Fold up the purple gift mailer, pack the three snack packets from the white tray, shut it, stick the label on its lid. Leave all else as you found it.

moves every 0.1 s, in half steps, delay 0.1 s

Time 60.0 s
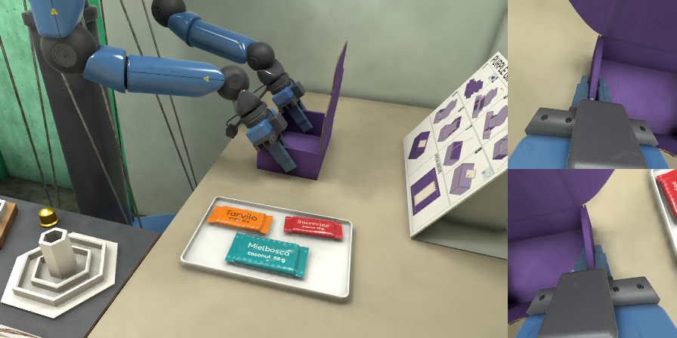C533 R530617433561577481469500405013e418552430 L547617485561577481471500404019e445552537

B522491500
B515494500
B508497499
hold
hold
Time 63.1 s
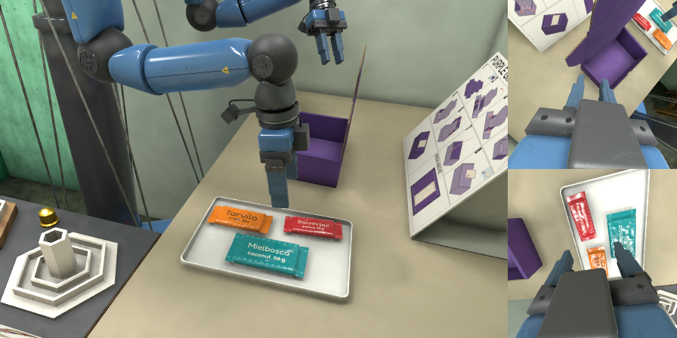C533 R517599384514599497474500403079e438551420 L555571493515575436404495471031e470551530

R477532425504498520500 L548488459492556496500
R485548454502500512500 L550492454492556496500
R494554483 L547492457492554496500
R497536499 L530494475495532497500
R499510503498500501500
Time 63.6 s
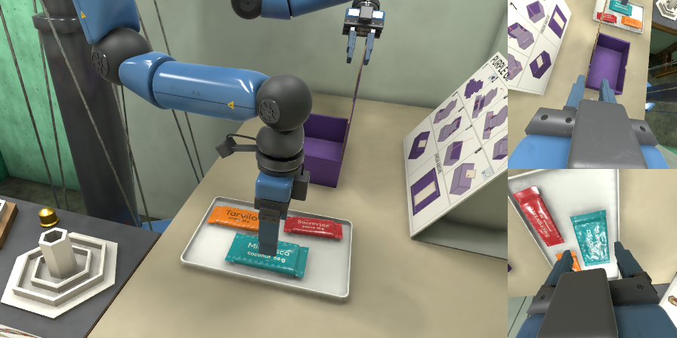C533 R512610368500600501475501403079e446549413 L568568482480570431403498526031e501540527

L497500503499500498500
hold
hold
hold
hold
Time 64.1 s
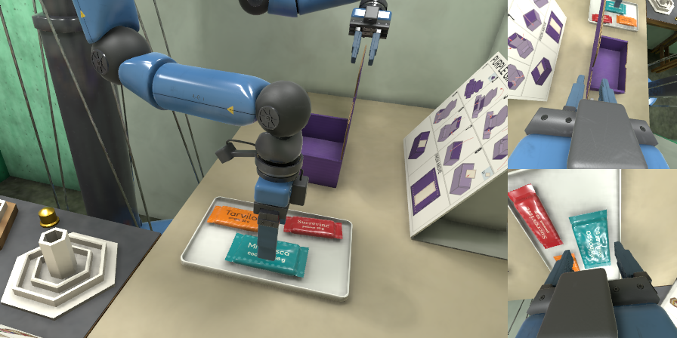C533 R512611368500600500475500403079e446549413 L569567482478569431405500530031e504539527

R499500498 L502500499
R497498499 L502500499
hold
hold
hold
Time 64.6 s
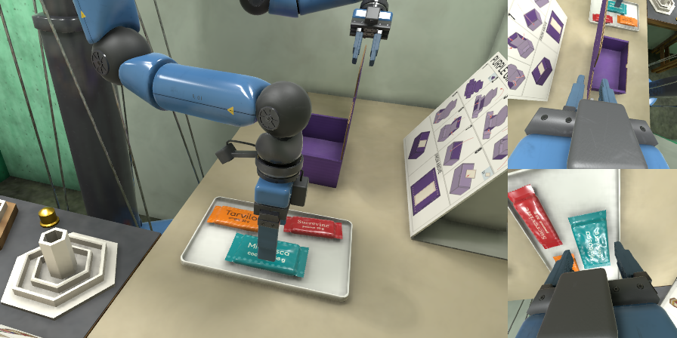C533 R512611368500600500475500403079e446549413 L570568482478569431405499530031e504538526

hold
R500530500
R497558499
R497548499
R500524500
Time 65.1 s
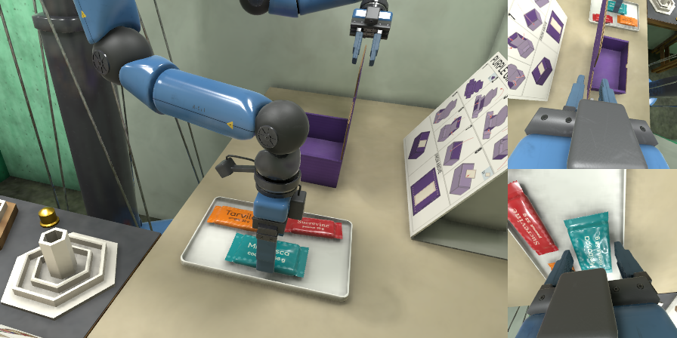C533 R512619368500600500475500403079e446549413 L570568482478569431405499530031e504539526

R500508500
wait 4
R498500501
hold
hold
R498498501
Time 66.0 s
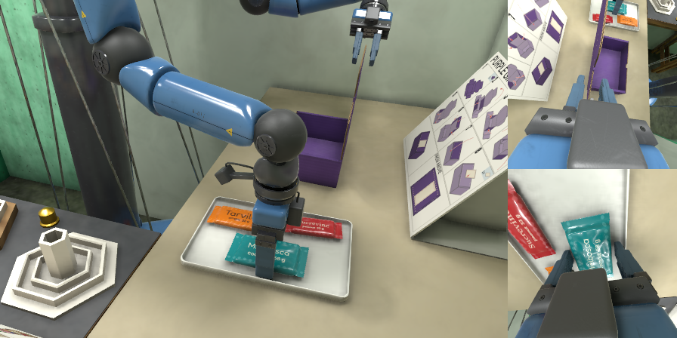C533 R511621368500600500475500403079e446549413 L570568481478569431405499530031e504538526

hold
R500500500500500500460
R500500500500500500460
R500500500500500500460
hold
R500498500500500500460
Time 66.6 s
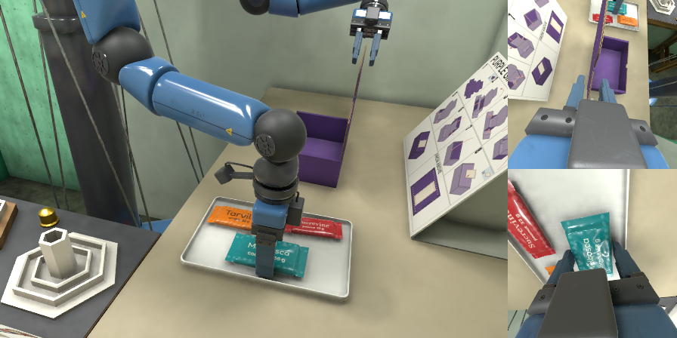C533 R511621368500600500475500403067e446549413 L570568481478569431405499530031e504538526

R500498500500500500490
R500500500500500500490
R500500500500500500490
R500500500500500500490
R500500500500500500490
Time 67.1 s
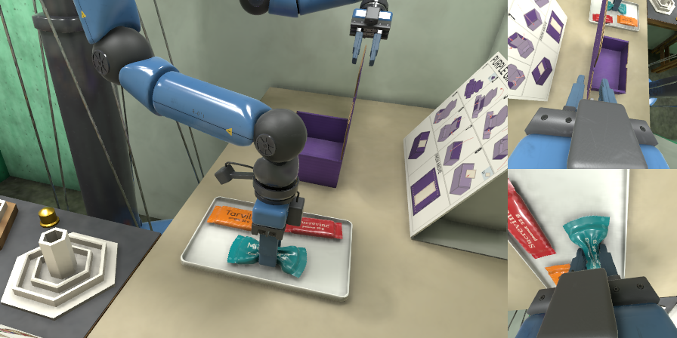C533 R511621368500600500475500403033e446549413 L570568481478569431405499530031e504538526

R498500501500500500490
R498500501500500500490
R501500502500500500490
R501500502500500500491
R500500500500500500491
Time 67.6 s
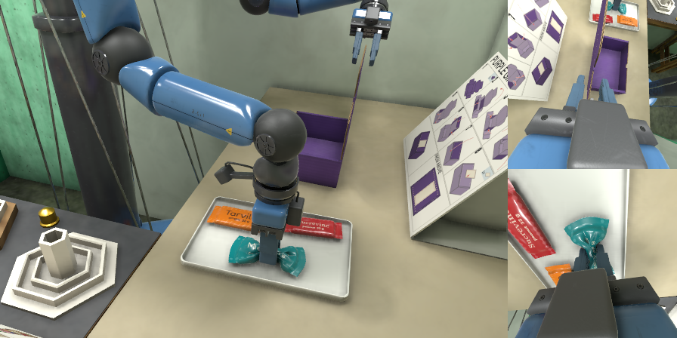C533 R511621368500600500475500403019e446549413 L570568482478569431405499530031e504538526

R500500500500500500495
hold
hold
hold
hold
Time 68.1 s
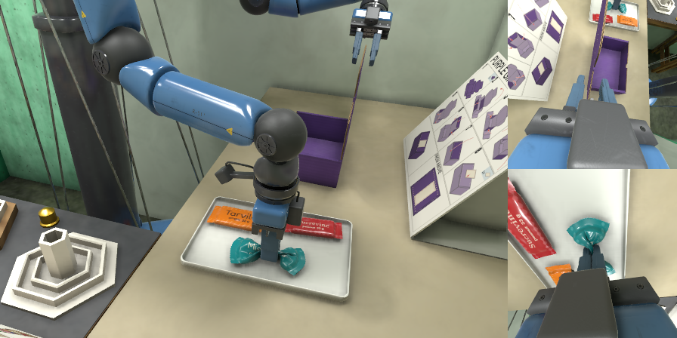C533 R511621368500600500475500403006e446549413 L570568482478569431405499530031e504538526

R498494501
R498468501
R500440500
R500426500
R500424500
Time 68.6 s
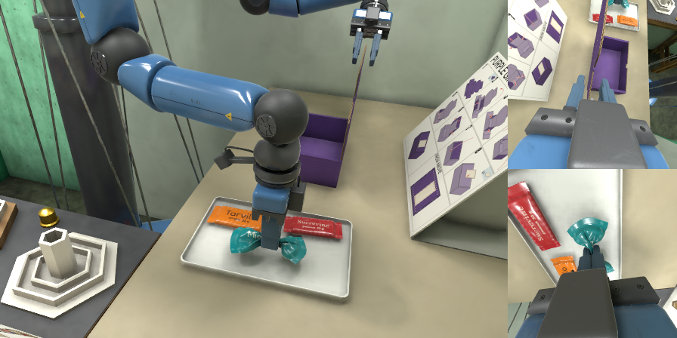C533 R511612368500600500475500403006e445550413 L570568481478569431405499530031e504539526

R500424500
R500430500
R500458500
hold
hold
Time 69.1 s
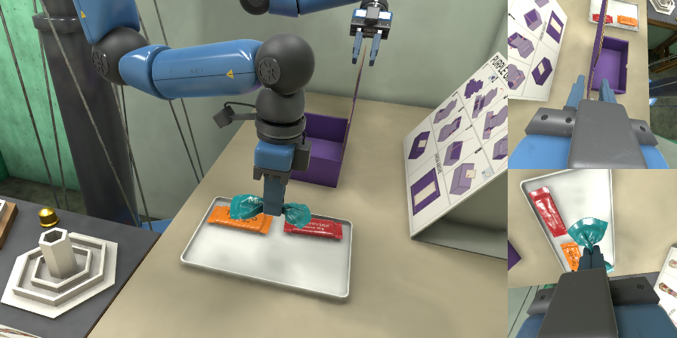C533 R511596368500600500475500403006e446549413 L570568482478569431405499530031e504538526

hold
hold
hold
hold
hold
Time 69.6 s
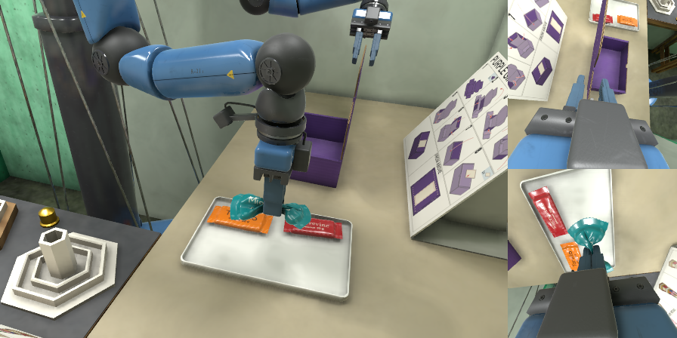C533 R511596368500600500475500403006e446549413 L570568482478569431405499530031e504538526

hold
hold
hold
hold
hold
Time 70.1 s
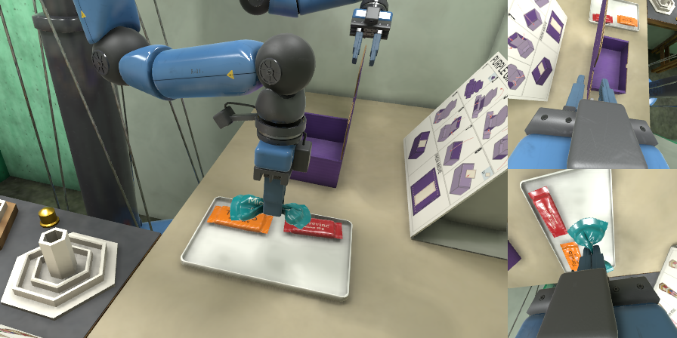C533 R511596368500600500475500403006e446549413 L570568481478569431405499530031e504538526

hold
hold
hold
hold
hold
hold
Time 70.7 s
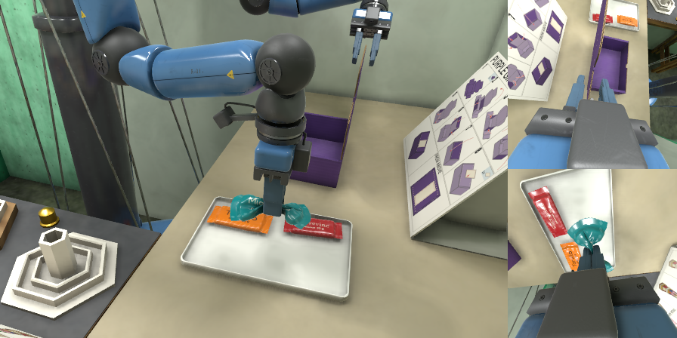C533 R511596368500600500475500403006e446549413 L570568481478569431405499530031e504538526

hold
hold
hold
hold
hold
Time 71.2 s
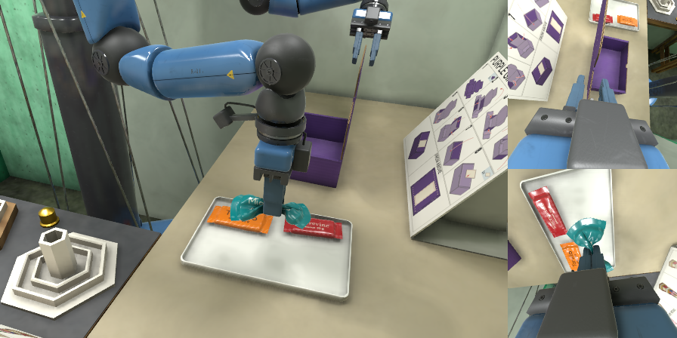C533 R511596368500600500475500403006e446549413 L570568481478569431405499530031e504538526

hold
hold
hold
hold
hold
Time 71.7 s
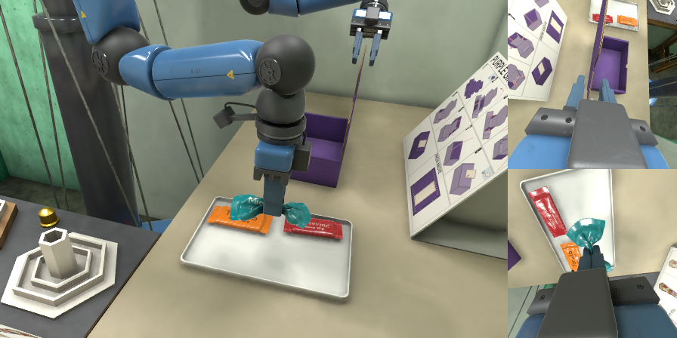C533 R511596368500600500475500403006e446549413 L570568481478569431405499530031e504538526

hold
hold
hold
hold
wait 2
R516498549499474498500
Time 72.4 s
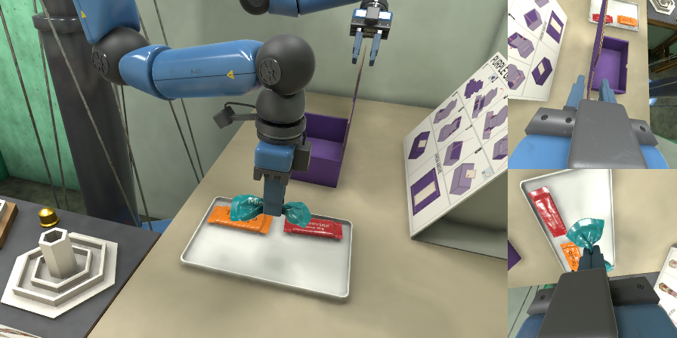C533 R511596368500600500475500403006e446549413 L570568481478569431405499530031e504538526

R533496601497450499500
R538496620497442499500
R536496623499442498500
R538498620499442498500
R537498618497440499500
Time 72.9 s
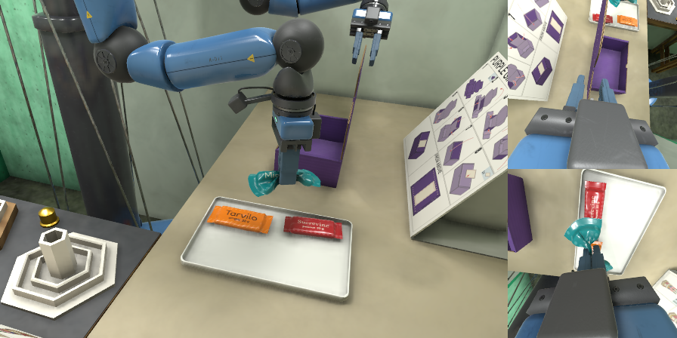C533 R519595392501600498516498401006e444550420 L570568482478569431405499530031e504538526

R537498618499440498500
R541498619499442498500
R545500618499442498500
R550502618499440498500
R552504618499440498500
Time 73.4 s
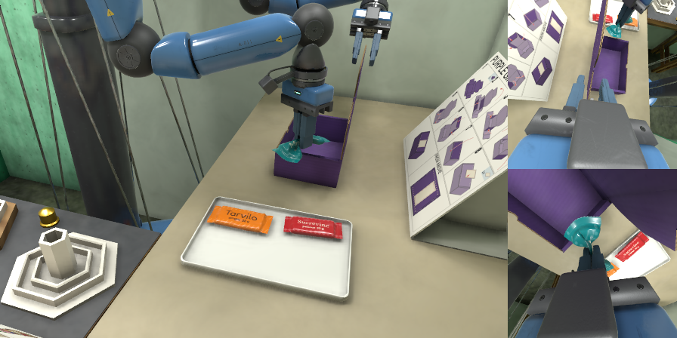C533 R532595428504600497570495429006e452549427 L570568481478569431405499530031e504538526

R552508611499442498500
R544532595499450498500
R535558575499460498500
R520576542499478498500
R507582515
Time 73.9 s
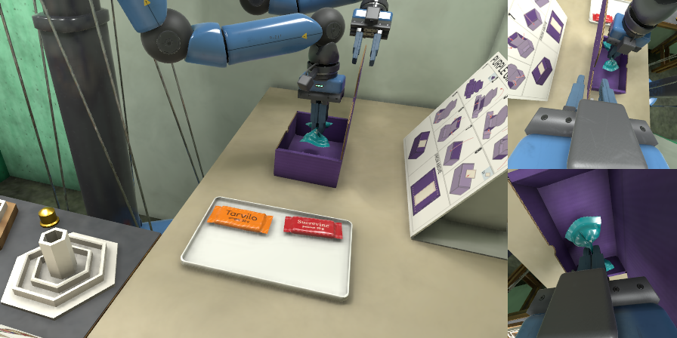C533 R543603453506600498594494466006e462545434 L570568482478569431405499530031e504539526

R501572502501498497500
R500550500
R500526500
hold
hold
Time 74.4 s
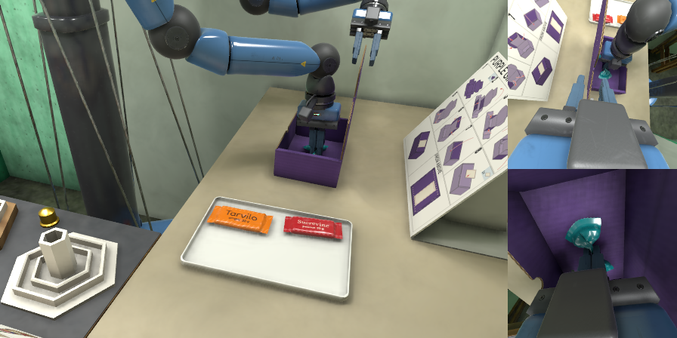C533 R544619454507600498595493469006e464544435 L570568481478569431405499530031e504539526

hold
hold
hold
R500498500500500500540
R500496500500500500540
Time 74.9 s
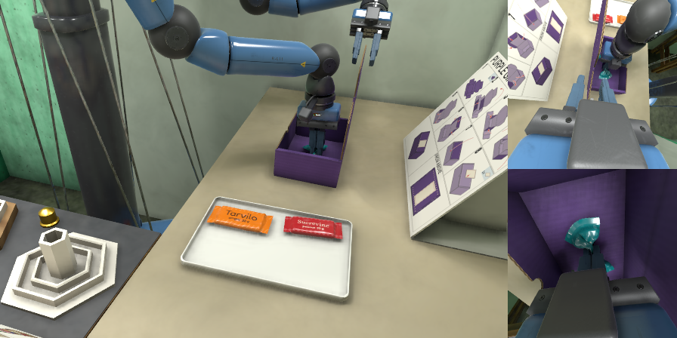C533 R544619454507600498595493469006e464544435 L570568482478569431405499530031e504538526

R500496500500500500540
R500488500500500500540
R499448498500500500540
R496408495500502500527
R483404480500512500500
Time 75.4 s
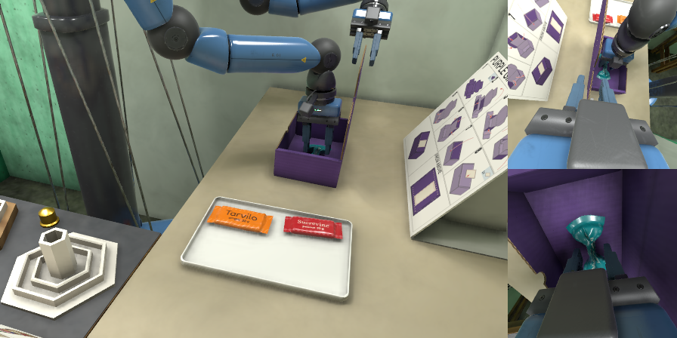C533 R544611454507600498595493469046e462545435 L570568482478569431405499530031e504538526

R468422462501526502500
R452452438503544503500
R439478419503556503500
R433490413503562503500
R431494411501562504500
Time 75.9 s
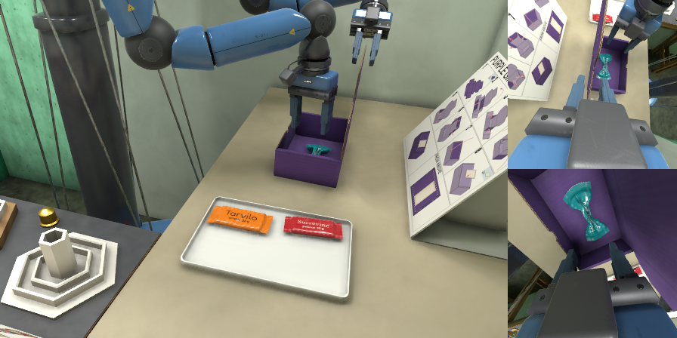C533 R532596439505600498577495437062e449549428 L570568482478569431405499530031e504538526

R430498409501562504500
R432502409501562502500
R434506410501562502500
R434512408503564503500
R435516406503564503500
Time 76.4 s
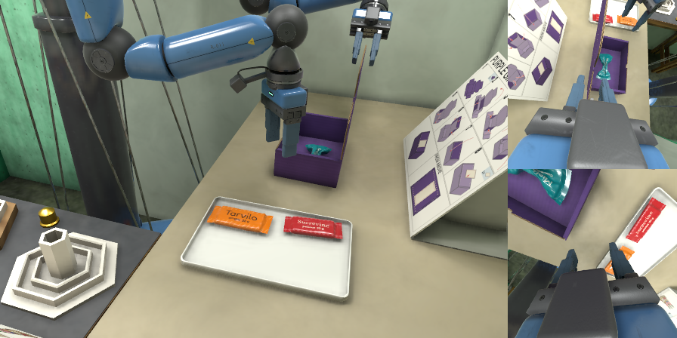C533 R516596417503600498535497406062e436552425 L570568482478569431405499530031e504538526

R436516409501562504500
R441524416501558504500
R448536427501552502500
R466554454500532500500
R485566482498512501500
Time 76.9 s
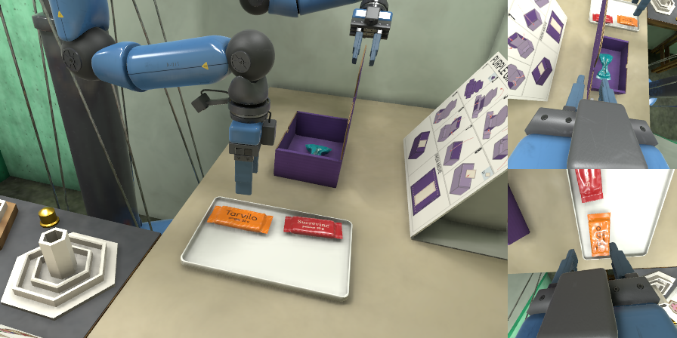C533 R499602394501600501480501402062e427552426 L570568481478569431405499530031e504538526

R496544495
L500500500
hold
R498500501
R498506501
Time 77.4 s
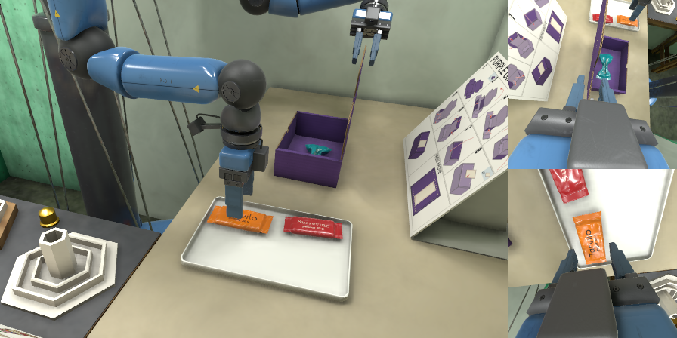C533 R498611391500600500475500403062e426552426 L570568481478569431405499530031e504539526

R500532500
R502554499
R502546499
R502524499
R502508499
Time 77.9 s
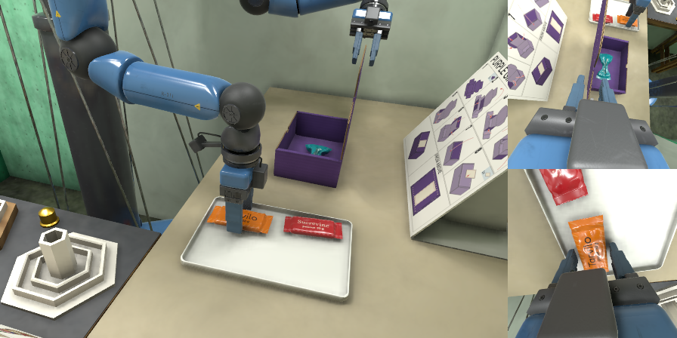C533 R498620391500600500475500403062e426552426 L570568481478569431405499530031e504539526

hold
hold
R498498501500500500460
R498500501500500500460
R500500500500500500460
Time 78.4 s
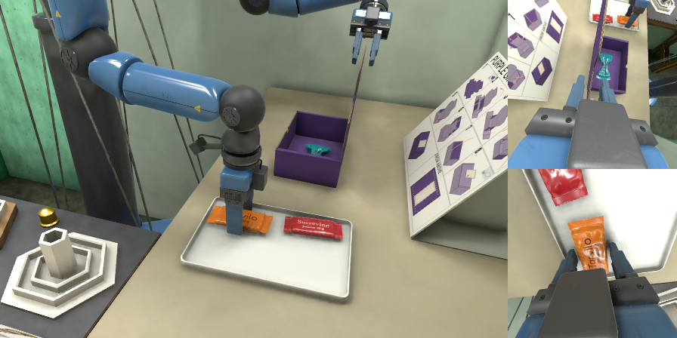C533 R498621391500600500475500403062e426552426 L570568481478569431405499530031e504539526

hold
hold
hold
hold
R500500500500500500460
R500500500500500500490
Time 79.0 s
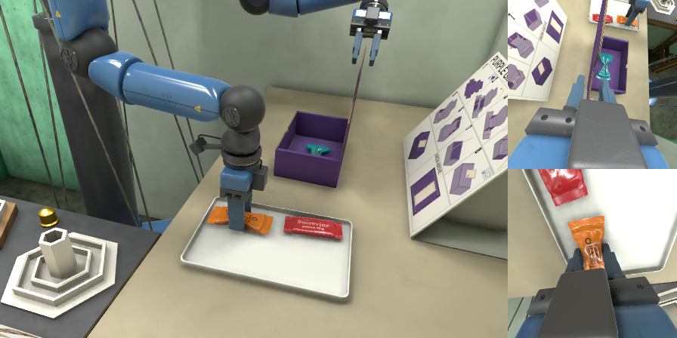C533 R498621391500600500475500403031e426552426 L570568481478569431405499530031e504539526

R500498500500500500490
R500498500500500500490
R500500500500500500491
R500500500500500500490
R500500500500500500478
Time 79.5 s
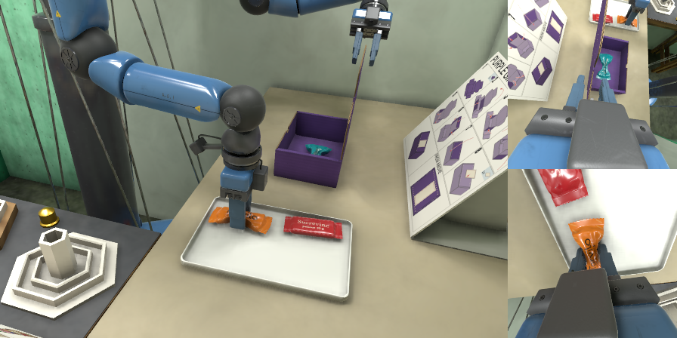C533 R498621391500600500475500403015e426552426 L570568481478569431405499530031e504539526

hold
hold
hold
hold
R498494501
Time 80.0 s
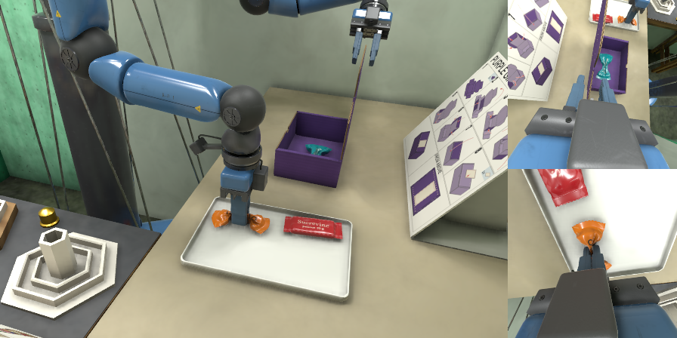C533 R498621391500600500475500403005e427552426 L570568481478569431405499530031e504539526

R498468501500500500497
R500438500
R500426500
R500426500
R500426500
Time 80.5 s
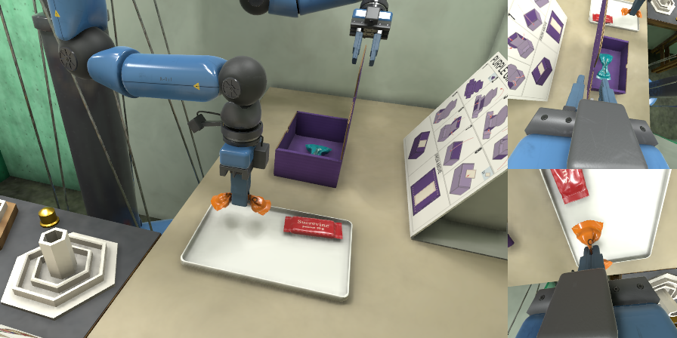C533 R498608391500600500475500403004e426552426 L570568481478569431405499530031e504539526

R500432500500500500508
R500460500
R500486500
hold
hold
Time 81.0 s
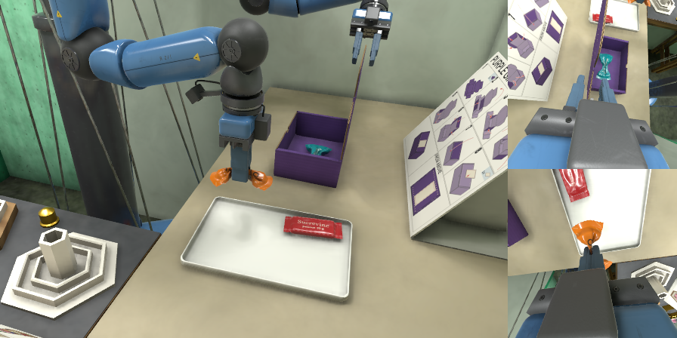C533 R498596391500600500475500403005e427552426 L570568481478569431405499530031e504539526

hold
hold
hold
hold
hold
